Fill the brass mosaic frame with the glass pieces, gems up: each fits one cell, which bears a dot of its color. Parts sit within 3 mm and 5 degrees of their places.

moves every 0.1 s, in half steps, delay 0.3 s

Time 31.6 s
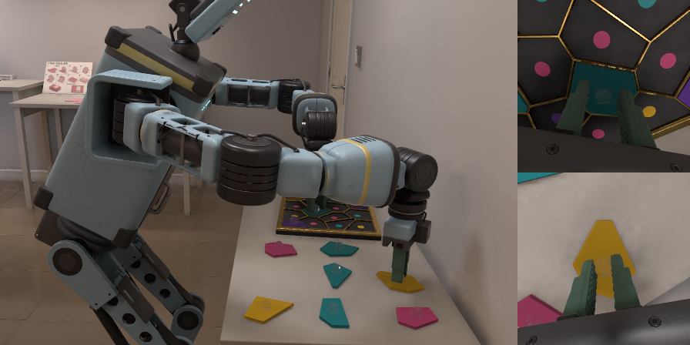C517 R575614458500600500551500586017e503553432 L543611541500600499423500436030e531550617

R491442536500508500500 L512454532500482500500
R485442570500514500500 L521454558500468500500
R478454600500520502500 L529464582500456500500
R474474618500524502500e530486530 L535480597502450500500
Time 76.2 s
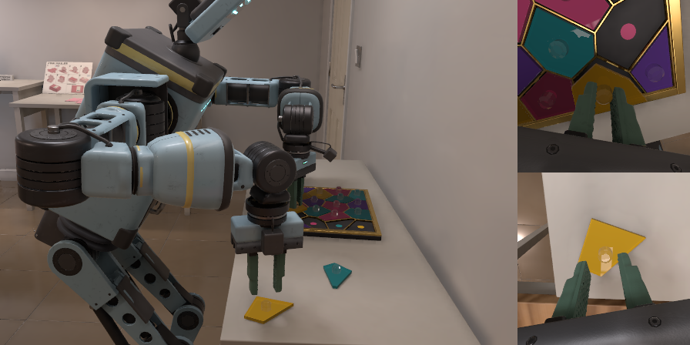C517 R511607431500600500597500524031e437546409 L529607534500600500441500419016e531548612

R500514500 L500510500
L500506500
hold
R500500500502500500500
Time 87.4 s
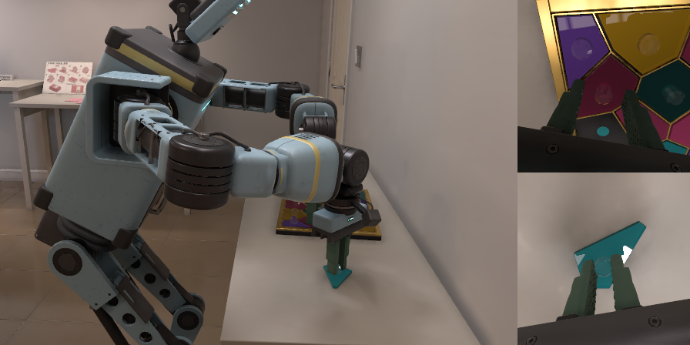C517 R547614465500600500428500431017e485550419 L540611523499600500538500593041e529550599

R502478504500490500500 L500468510
R502468510500480500500e508480504 L500454520
R504458520500462500500e512480506 L503446538500498500500
R506456530500448500500e518486510 L503444558
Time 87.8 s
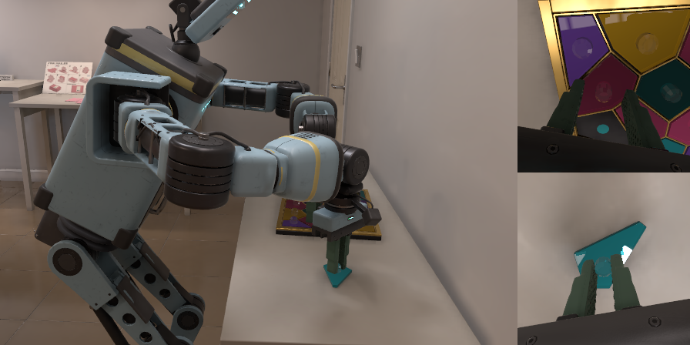C517 R547614465500600500428500431017e485550419 L540610523499600500538500593041e529549600

R507462542500440500500e528490516 L503450572500498500500
R507470548498438500500e536488523 L503456578500496500500
R507478552498436500500 L503466582
R509484554500436500500 L505468584502498502500
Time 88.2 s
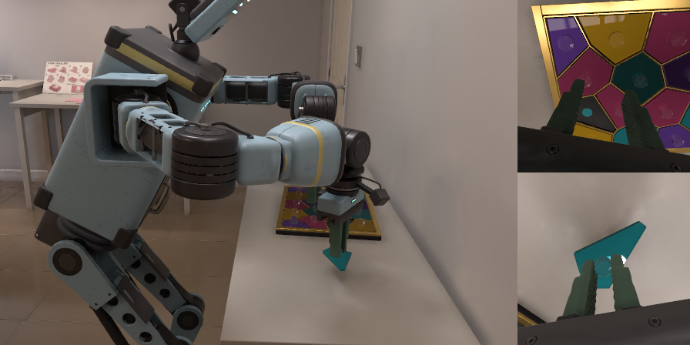C517 R547605469500600501448500415017e488546420 L540598531500600500537500593041e531543608

R509492556502438500500 L505474584502498502500
R509498556502438500500 L505478584500496500500
R509500556500436498500 L503482588
R509500556500436498500e537494535 L503482588500498502500
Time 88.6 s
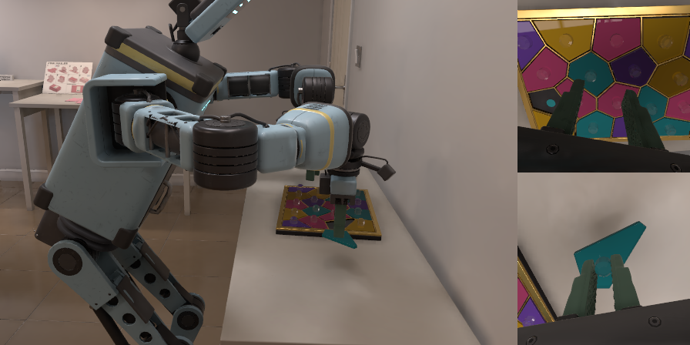C517 R549600480500600500493500400017e495545425 L541590549500600500535500594041e531539625

R509500556500436500500 L503484588502496502500
R509498556500438500500 L505486588
R509500556502438500500 L505486588500498500500
R509500556502436498500 L503488588500498500500
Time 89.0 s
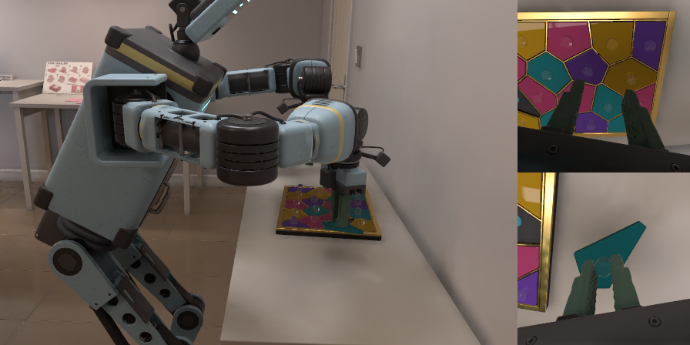C517 R551600492500600500539500408017e503544432 L542586567499600500533500594041e527538643

R509500556500436498500 L503490588500496500500e459496569
R509502556500436500500 L503490588e455494567
R509508556500436500500 L505490588500496500500e453498563
R509516552500438500500 L505494586e451504561
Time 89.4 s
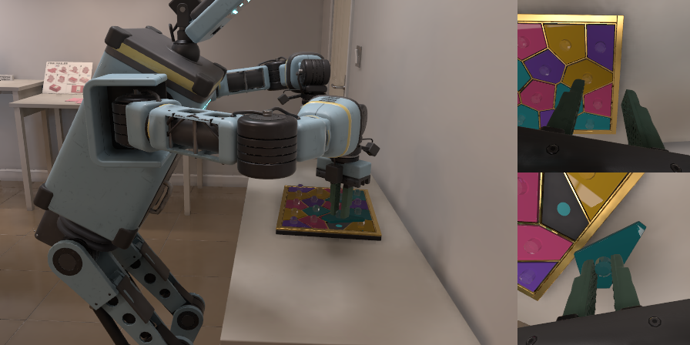C517 R553600504500600500577500436017e511545440 L543583586500600500531500595041e520538659

R507522540500440498500 L503494574
R504526526502444500500 L501496558502498502500
R502520512502458500500 L501496540
R502514504500474500500 L502498524500498500500
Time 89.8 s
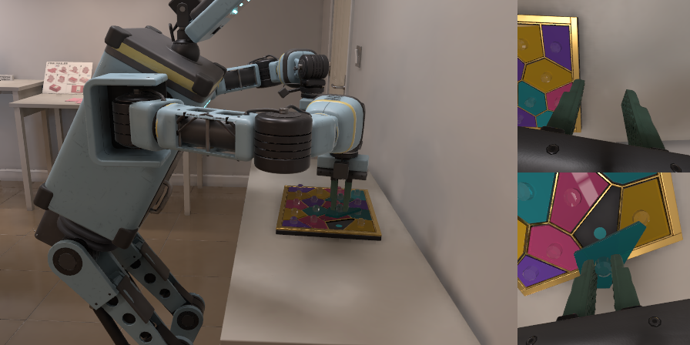C517 R555602516500600500598500478017e517545450 L543581605500600500529500596041e510538674

R500508502500486498500 L502500512
hold
R500500500500500500500
hold
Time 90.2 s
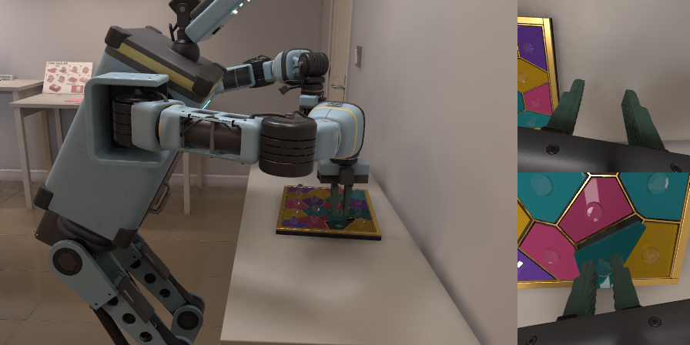C517 R556606520500600500600500508017e519548453 L544580614499600501528500596041e505539679

R500500500
R500506498
R502514498498502500500
R502518498
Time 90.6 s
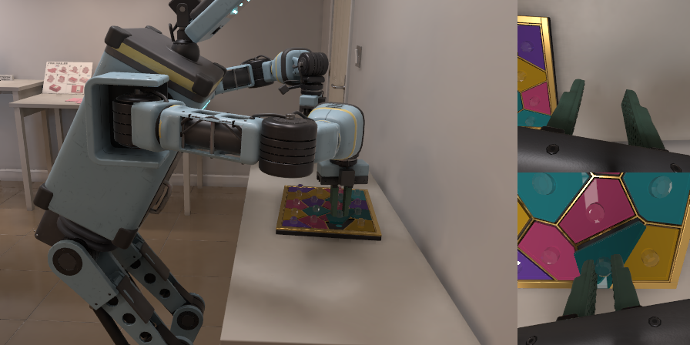C517 R556607520500600500599500512017e519548453 L544580615499600500528500596041e504539680

R502516500e500500500
R500512500
R500508500
R500506500
